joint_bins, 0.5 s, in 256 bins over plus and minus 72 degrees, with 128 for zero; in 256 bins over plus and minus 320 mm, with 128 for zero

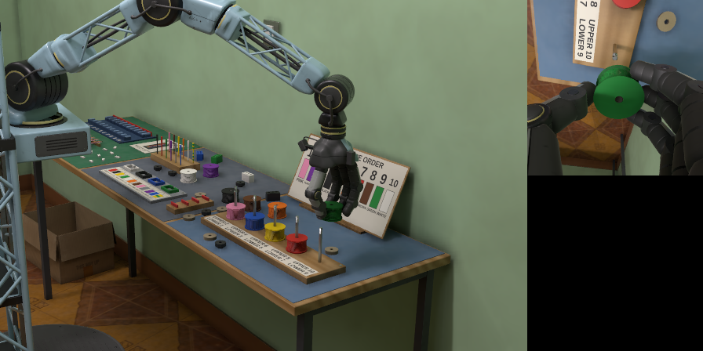R joints 55 56 9 66 -8 59 -61, 599 -660 173, 0 0 -100, 96 26 0, 47, tips 0 -32 176, 30 25 176, 0 38 179, -30 25 177. Torso joints 524. Base. Camera -384 -2140 821, 45 84 -31, 88 -47 1

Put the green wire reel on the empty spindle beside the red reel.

129 125 129 140 129 118 129 53 128 128 128 128 128 128 128 127 128 128 129 128 128 128 128 128
